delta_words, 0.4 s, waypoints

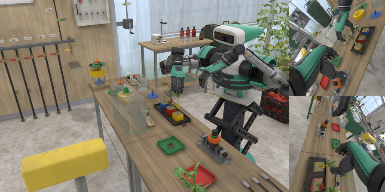R 175 533 1231, -7 100 -2, -4 -2 -100, 58, tips 15 10 124, 21 83 126, 4 83 125, -12 84 121, -27 86 109. L 314 464 1106, -6 100 -4, 98 5 -19, 58, tips 15 -10 124, 21 -83 126, 4 -83 126, -12 -84 122, -28 -85 109. Base. Camera 743, -2 42 91, 100 5 0

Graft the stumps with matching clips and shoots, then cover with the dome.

R left 7 down 16 near 23 tipaway 1 tipright 4t500500500i500500500m500500500r500500500 L right 0 close 1t500500500i500500500m500500500r500500500l500499500 B500500500
